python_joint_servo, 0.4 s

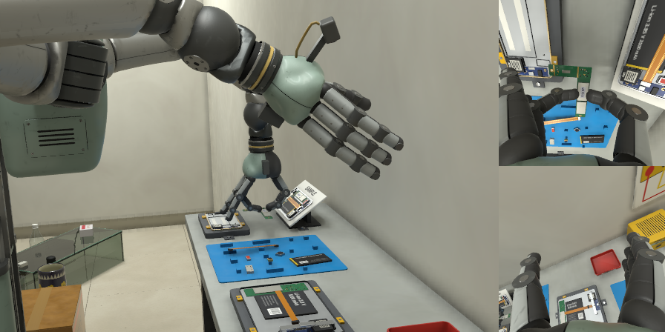R joints 75 126 -63 143 -38 -12 -131, 441 -486 1188, 86 -9 -50, -29 -90 -33, 126, tips 0 -75 145, 23 74 147, 0 74 147, -23 74 147. L joints 99 32 -114 107 -69 2 -23, 492 152 904, 0 0 -100, 99 -10 0, 9, tips 0 15 129, 23 -94 136, 0 -11 131, -23 -87 141. Torso joints 758. Base. Camera 82 -1180 1298, 27 94 -20, 96 -28 -4
right.servo_j([1.312, 2.198, -1.108, 2.491, -0.667, -0.205, -2.281])
right.gripper.move(0.126)
right.move_thumb(0.000, -0.075, 0.145)
right.move_index(0.023, 0.074, 0.147)
right.move_middle(0.000, 0.074, 0.147)
right.move_ring(-0.023, 0.074, 0.147)
left.servo_j([1.734, 0.563, -1.986, 1.865, -1.211, 0.036, -0.394])
left.gripper.move(0.009)
left.move_thumb(0.000, 0.015, 0.129)
left.move_index(0.023, -0.094, 0.136)
left.move_middle(0.000, -0.011, 0.131)
left.move_ring(-0.023, -0.087, 0.141)
torso.move(0.758)
base.move(0.000, 0.000, 0.000)

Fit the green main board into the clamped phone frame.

right.servo_j([1.311, 2.196, -1.108, 2.489, -0.667, -0.206, -2.281])
left.servo_j([1.744, 0.826, -2.035, 2.047, -1.214, -0.048, -0.482])
left.gripper.move(0.000)
left.move_thumb(0.000, 0.012, 0.128)
left.move_index(0.023, -0.095, 0.136)
left.move_middle(0.000, -0.006, 0.128)
left.move_ring(-0.023, -0.086, 0.141)
